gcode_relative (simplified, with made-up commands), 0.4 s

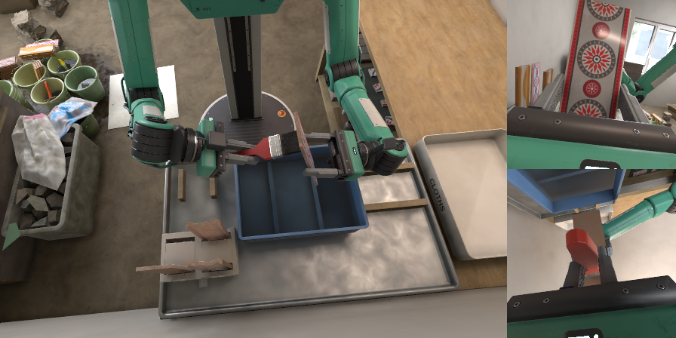R 552 14 1044, -2 88 -47, -100 -1 1, 19. L 560 135 1040, 1 -97 24, -100 -1 0, 75. Base. Camera 815 12 1570, -40 0 -92, 7 100 -3

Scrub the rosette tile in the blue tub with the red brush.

T1 G91 G1 X-0.4 Y25.8 Z-81.7 A0.0 B0.0 C0.0 S0.0
T2 G91 G1 X0.0 Y0.0 Z0.0 A0.0 B0.0 C0.0 S64.6
